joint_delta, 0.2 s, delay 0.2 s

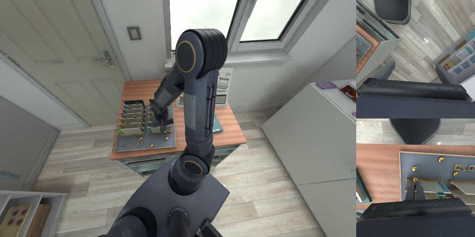R joints -16 20 -25 130 -23 30 45, 329 -248 122, 0 0 -100, 54 84 0, 4. L joints 3 19 -9 82 -17 76 -8, 471 358 301, 0 0 -100, 0 100 0, 110. Torso joints 574. Base. Head -46 56. Camera 22 -51 756, 39 -40 -83, -72 -69 0

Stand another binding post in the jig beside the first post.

R670416467520487494254497 L500500500500500500500500 B500500500 E500500
